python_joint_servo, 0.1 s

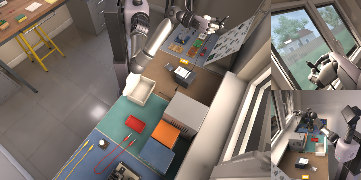R joints 151 99 83 124 41 77 -56, 409 -424 607, 100 6 -4, 7 -99 13, 2, tips 15 28 90, 15 48 91, 6 38 53, -8 37 46. Torso joints 808. Base. Camera 111 -967 1003, -6 51 -86, 100 5 -4
arm.servo_j([2.641, 1.721, 1.444, 2.169, 0.723, 1.338, -0.973])
arm.gripper.move(0.002)
arm.move_thumb(0.015, 0.028, 0.090)
arm.move_index(0.015, 0.048, 0.091)
arm.move_middle(0.006, 0.038, 0.053)
arm.move_ring(-0.008, 0.037, 0.046)
torso.move(0.808)
base.move(0.000, 0.000, 0.000)

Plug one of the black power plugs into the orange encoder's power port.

arm.servo_j([2.642, 1.718, 1.444, 2.169, 0.724, 1.340, -0.972])
arm.gripper.move(0.000)
arm.move_thumb(0.016, 0.033, 0.088)
arm.move_index(0.016, 0.043, 0.088)
